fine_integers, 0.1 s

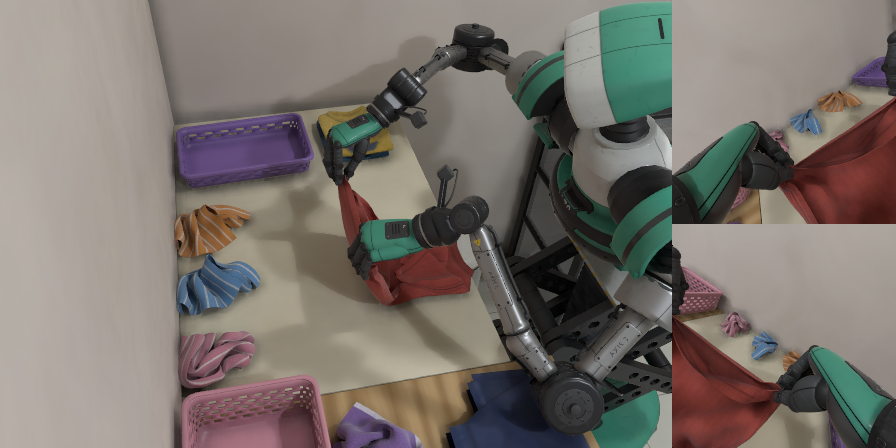R 537 -203 927, 25 20 -95, 95 12 28, 0, tips 14 38 126, 20 52 126, 3 51 127, -13 47 122, -28 49 109. L 542 29 931, 26 -23 -94, -94 15 -30, 0, tips 14 -39 125, 20 -51 126, 4 -51 126, -12 -47 122, -27 -49 109. Base. Camera 746 785 1772, -14 -71 -69, -98 20 0
53679,-20305,92672,19867,23011,5021,0,1418,3803,12604,2007,5200,12607,315,5077,12671,-1270,4670,12202,-2806,4910,10933,54163,2886,93064,-19449,23344,-5327,0,1361,-3909,12533,2037,-5064,12567,428,-5075,12588,-1225,-4728,12193,-2729,-4898,10870,0,0,0

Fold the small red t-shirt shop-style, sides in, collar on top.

54185,-20306,92326,20006,23119,4912,28,1666,6214,11733,1955,3895,12116,430,4314,12282,-1268,4753,12200,-2795,4984,10932,54669,2885,92717,-19560,23440,-5135,11,1827,-7137,11057,1959,-3314,11793,483,-4193,12117,-1226,-4724,12194,-2721,-4895,10871,9,-1,0
